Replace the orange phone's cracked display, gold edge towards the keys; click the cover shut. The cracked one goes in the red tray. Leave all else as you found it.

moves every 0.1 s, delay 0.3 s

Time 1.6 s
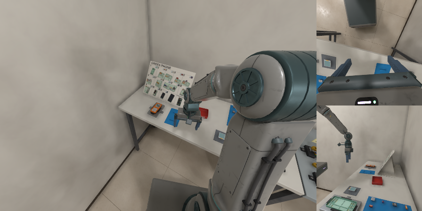C544 R538643352500600499402500517110e544527286

hold
B505500500
B516500500
B532500500
B547500500
B557500500
B560500500
B557500500
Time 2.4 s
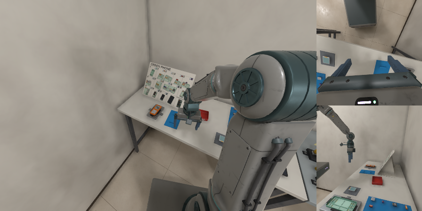C544 R538643353500600499402500517110e544527287

B549500500
B536500500
B519500500
hold
hold
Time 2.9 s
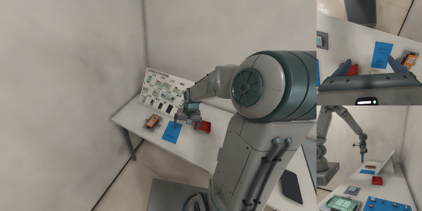C544 R538644352500600499402500517110e543527284

hold
hold
hold
hold
R491502506500502500460
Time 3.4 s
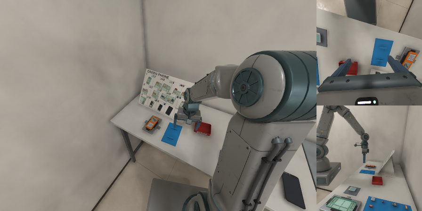C544 R538643352500600499402500517110e544527286

R481504513500505500460
R469507521500508500460
R462509526500510500500
R458511529501510500500
R456511531501511500500
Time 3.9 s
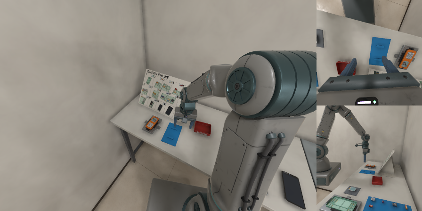C544 R535644355500600499402500520077e543527289

R456511530501511501500
R456512530501510501500
R457513529501509500500
R458513529500509500500
R464513525500507500500
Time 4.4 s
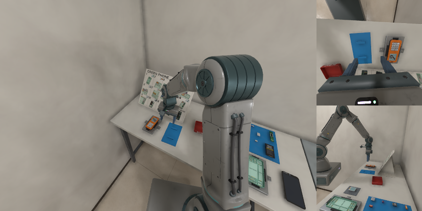C544 R512650370500600499408500540068e534535304

R471513520
R479510514501501501500
R486508509
R494504505
hold
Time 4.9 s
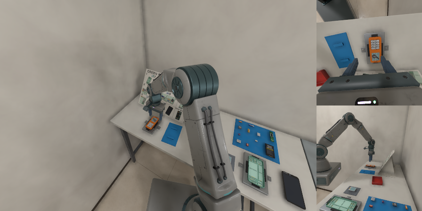C544 R493657382501600499413501550068e523545316

hold
hold
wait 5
R497508499500501500500
R495516499
R493525499
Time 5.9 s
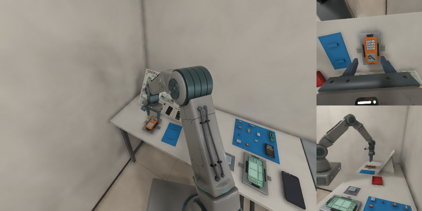C544 R491658384500600500413500550068e521548319

R494528499
R496526499
R499521500
R500515500
R500511500
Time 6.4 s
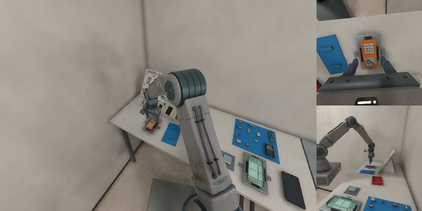C544 R489667384500600500414500550068e519552322

R500506500
hold
hold
R500500500500500499477
hold
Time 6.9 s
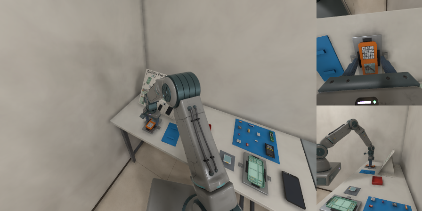C544 R488674384500600500414500551068e517556325

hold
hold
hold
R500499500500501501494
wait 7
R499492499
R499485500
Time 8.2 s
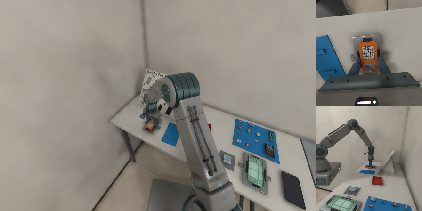C544 R488674384500600500414500551049e517556325

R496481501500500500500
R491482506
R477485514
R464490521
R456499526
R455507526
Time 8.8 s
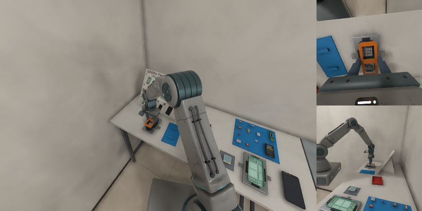C544 R486668385500600500414500551050e517554323

R463518522
R473526516
R485528510
R494524505
R499518501
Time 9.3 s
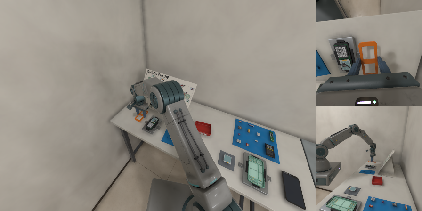C544 R467668396501600499414501551049e506568329

R500512500
R500507500
R500502500
hold
hold
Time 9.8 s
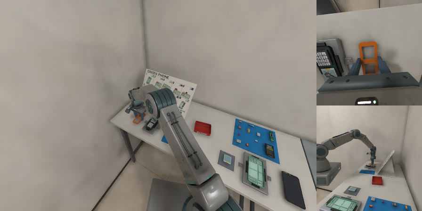C544 R463680399500600500414500551049e502577333

R500500500500500500513
hold
hold
hold
hold
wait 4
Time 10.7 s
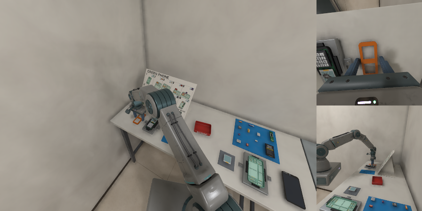C544 R463680399500600500414500551062e502577333

hold
R501488499
R504477498
R515467495
R529468491500500500483
R542477487
R550490484
R549501484
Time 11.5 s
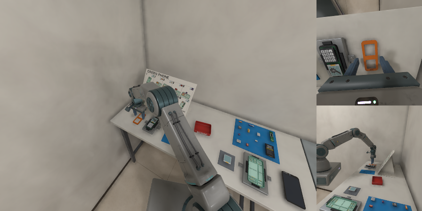C544 R465673398500600500414500551062e505572331

R543506486
R529511490
R517515495
R507515498
R503512499
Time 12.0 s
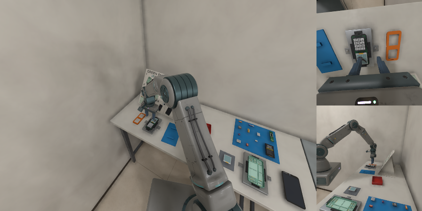C544 R485667392500600500414500551045e517557326

hold
R500502500
hold
hold
hold
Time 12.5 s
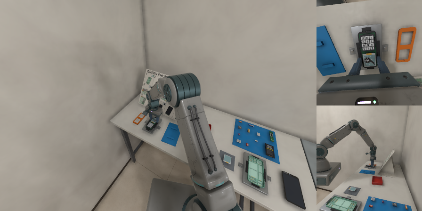C544 R492674389500600500414500551045e518558327

hold
hold
R500501500
hold
hold
R500500500500500500491
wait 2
R500500500500500500497
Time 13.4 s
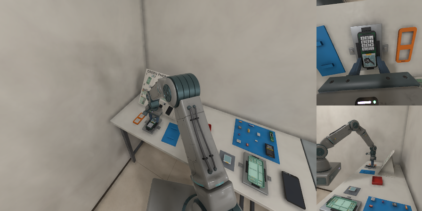C544 R492674390500600500414500551045e518558327

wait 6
R500501500
hold
hold
R501494500
R503486499
R515480495
R530480491
R545486488
R553493486
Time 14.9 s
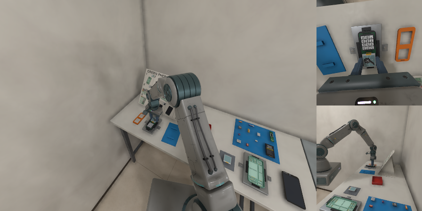C544 R492672389500600500414500551037e519557326

R557498485
R558499486e533487491
R558499487
R558499487
R557499487
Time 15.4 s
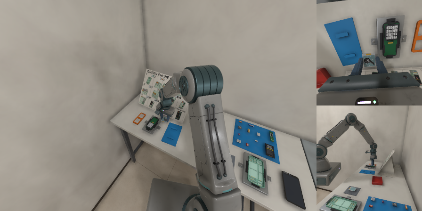C544 R513666384500600500414500551037e530547321

R557500489
R558500491
R559501492
R559501494500501499500
R557502496
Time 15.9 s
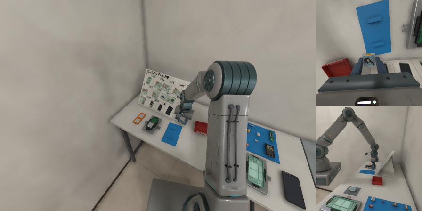C544 R540665378500600500414500551037e546543316

R550505497
R541510498
R526513499
R514514500
R505509500
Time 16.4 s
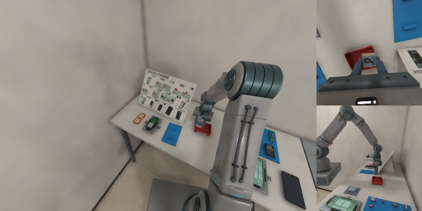C544 R571666375500600500414500552037e559544315

hold
hold
hold
R499509500
R500518500
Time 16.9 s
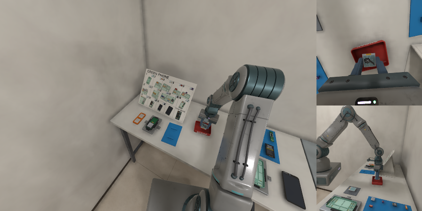C544 R579671375500600500414500552037e564547317

R500521500
R500515500
R499508500
hold
R500500500
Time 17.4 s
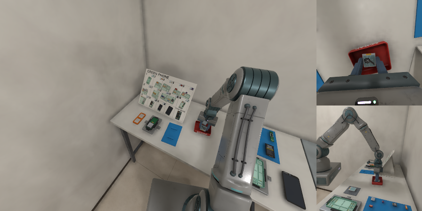C544 R578678375500600500414500552037e565550320

hold
hold
R500500500500500500511
hold
hold
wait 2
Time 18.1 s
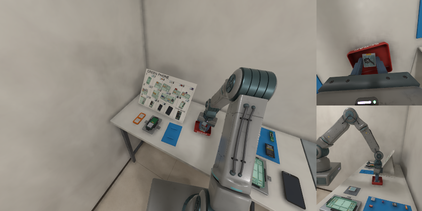C544 R578679375500600500414500552037e565551321

hold
R500488500
R501476497
R506472481
R513478462500500500504
R518488449
R519495445
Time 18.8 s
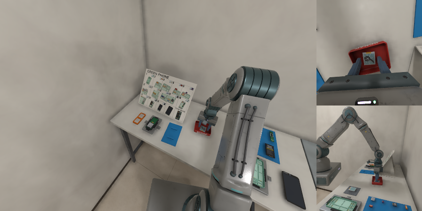C544 R578674374500600500414500552048e564548319

R519500443
R519500443
R519500443
R519500445
R517502450499500500500
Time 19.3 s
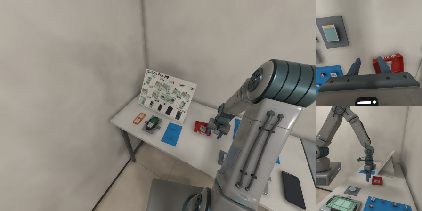C544 R587669351500600501414500551052e567538303

R514505458
R510508472
R506510484
R503507493
hold
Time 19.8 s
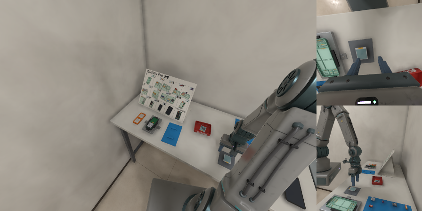C544 R595669325500600501414500551052e571533291

R500500500
hold
hold
hold
hold
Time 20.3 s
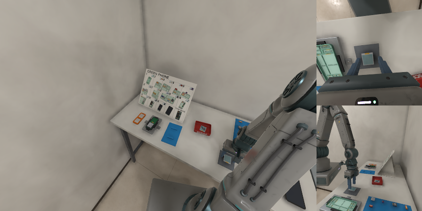C544 R597672321500600500414500551052e574534290

R504506501500499500500
R507511501500498500500
R506513501
R502511500500499500500
hold
hold
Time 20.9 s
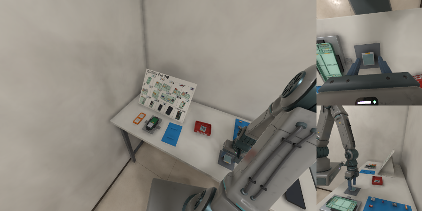C544 R598674321500600500414500550052e576535292

R500500500
R500500500500500500483
hold
hold
R500500500500500500497
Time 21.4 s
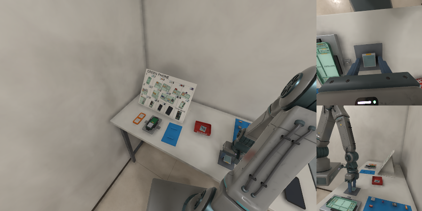C544 R599677321500600500413500550052e578537294

R500500500500500500497
R500500500500500500497
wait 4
R499490501
R495480503
R483474511
R470477519
R459485526
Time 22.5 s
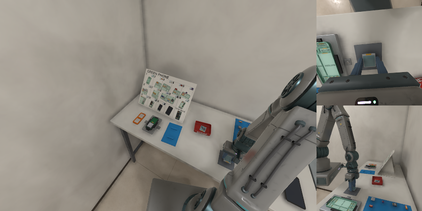C544 R599675321500600500413500550037e577536293

R454493529
R453498530
R453500531
R453500531
R452500531500501501500
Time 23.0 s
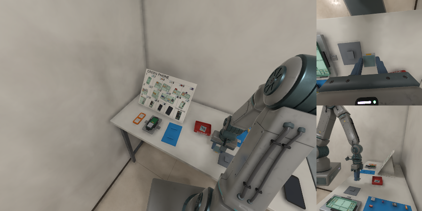C544 R581667332500600500413500550037e564531292

R452500531
R452500531
R453500531e482507517
R453500530
R453500530
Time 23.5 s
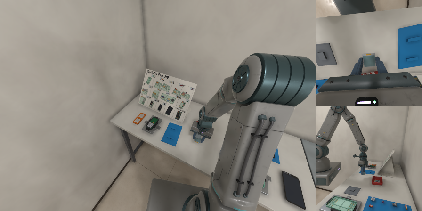C544 R557667348500600499414501550037e553533300

R452500531
R452500531
R453500531
R453499530
R453500530
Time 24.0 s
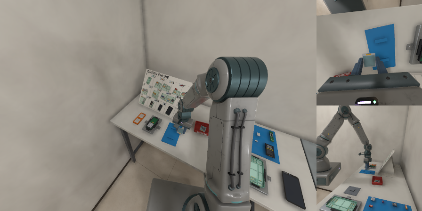C544 R533667363500600499414501550037e542538309

R453500530
R454500531
R455501530
R458503527501501501500
R467507521
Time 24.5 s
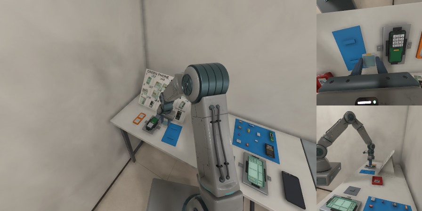C544 R512667377501600499414501550037e530545318

R477511515
R488513508
R495512503
R500507500
hold
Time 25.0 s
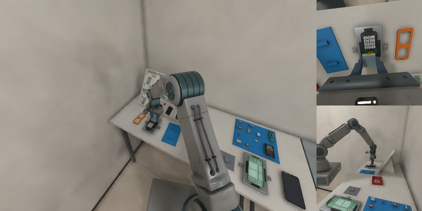C544 R492670389500600500414500551037e520555326

hold
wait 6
R500501500
R500503501
R500504501
R500504500
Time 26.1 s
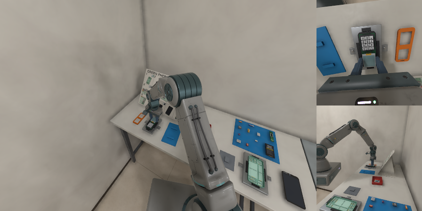C544 R492673389500600500414500551037e519557327

hold
hold
hold
hold
hold
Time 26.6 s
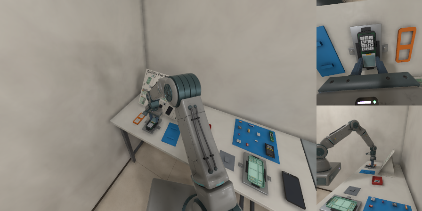C544 R492674390500600500414500551037e519558328

R500501500500500500509
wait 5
R497490501
R491482503
R476482508
R461489513500500500520
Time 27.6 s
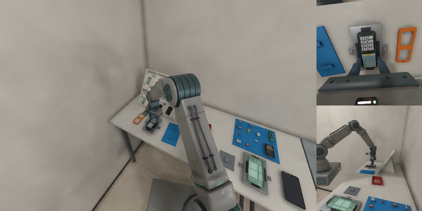C544 R492675390500600500414500551046e519558328

R451497516
R450501516
R458507514
R467512511
R480515507
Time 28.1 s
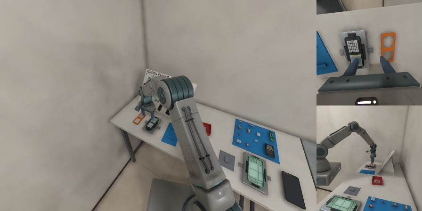C544 R478668394500600500414500551066e512562328

R490514503
R498509502
hold
hold
R500499499
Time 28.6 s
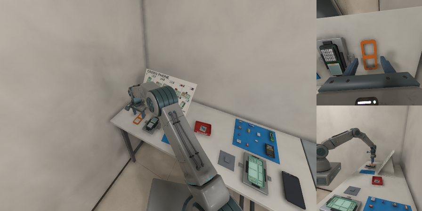C544 R463674399500600500414500551066e503574332

hold
hold
hold
R500506500
R500513500
R500515500
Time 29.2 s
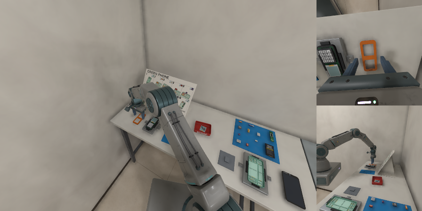C544 R463675399500600500414500551066e503574332

R500511500
R500506499
hold
hold
R500499500500500500478
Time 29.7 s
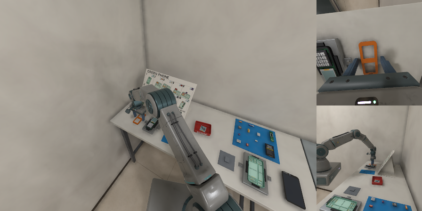C544 R463680399500600500414500551066e503577333

hold
hold
R500500500500500500492
hold
hold
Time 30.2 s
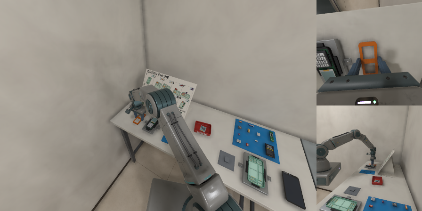C544 R463680399500600500414500551049e502577333

R501488500
R503475498
R515465491
R529467482
R542478476e529458484
R547491472
R544503474
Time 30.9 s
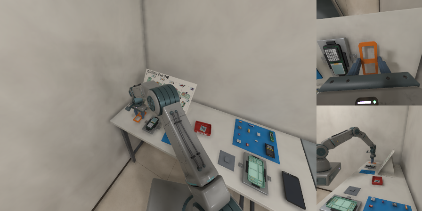C544 R467671397500600501414500551049e505571331

R536508478
R523512486
R511513494
R503509499
hold
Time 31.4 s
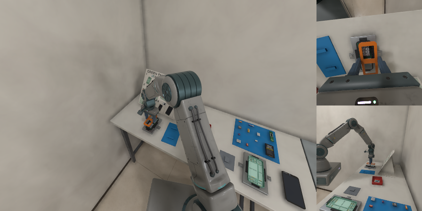C544 R487669385500600500414500551049e517554324

hold
hold
hold
R500503500
R500506500
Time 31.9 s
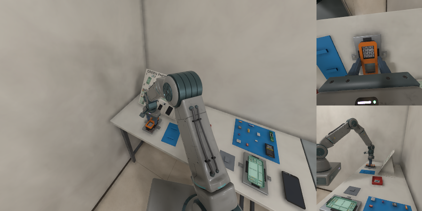C544 R488672384500600500414500551049e518555324

R500509500
R500510500
R500510499
R500513499
hold
R500513500
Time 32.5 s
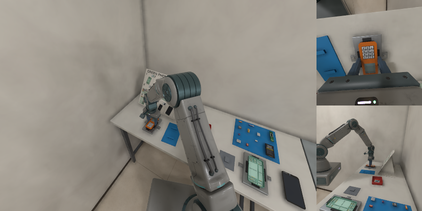C544 R488674384500600500414500551049e517556325

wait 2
R500508500
R500504500
R500502500
R500499500
hold
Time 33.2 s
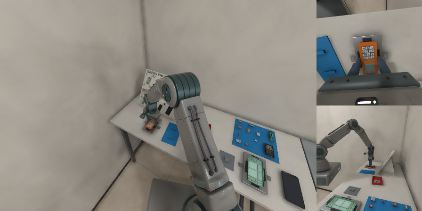C544 R488674384500600501414500551049e517556326

hold
hold
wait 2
R500499500499500500517
hold
hold
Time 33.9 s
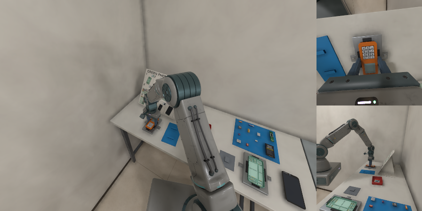C544 R488674384500600500414500551049e517556325

hold
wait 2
R500489499
R501477498
R503463491
R506458484
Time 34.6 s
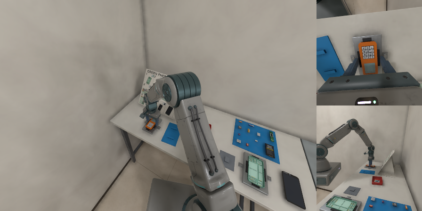C544 R488674384500600500414500551066e517556325

R507459479
R508467479
R506477483
R505485488
R502493494
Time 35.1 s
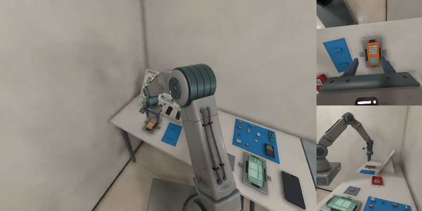C544 R490655377500600500414500551066e521545315

R501498498
hold
hold
hold
hold
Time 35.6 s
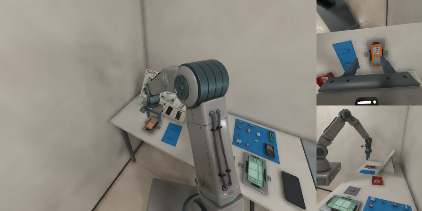C544 R492650373500600500414500551066e524540309

hold
hold
hold
hold
hold
